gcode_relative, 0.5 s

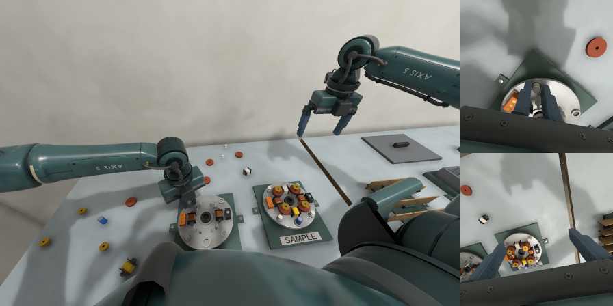R 380 -430 1023, 1 1 -100, -29 -96 -1, 110. L 387 2 857, 0 0 -100, 20 -98 0, 18. Base. Camera 107 -29 1298, 69 -26 -68, -35 -94 0

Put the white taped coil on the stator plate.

T1 G91 G1 X7.2 Y16.1 Z-11.3 A-0.5 B0.1 C-2.8 S64.0
T2 G91 G1 X-0.1 Y0.1 Z9.5 A0.0 B0.0 C0.0 S18.3
